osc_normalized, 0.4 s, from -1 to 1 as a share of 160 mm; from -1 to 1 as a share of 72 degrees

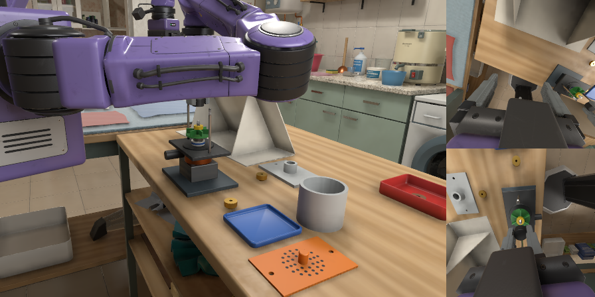R 407 -116 200, 0 0 -100, -99 14 0, 25. L 490 146 259, 0 0 -100, 0 -100 0, 94. Base. Camera -65 -711 328, 65 70 -31, 74 -68 2

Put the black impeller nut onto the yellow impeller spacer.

[0.002, 0.001, -0.186, 0.000, 0.000, 0.000, 1.00, 0.000, 0.000, 0.000, 0.000, 0.000, 0.000, -1.00, 0.000, 0.000, 0.000]
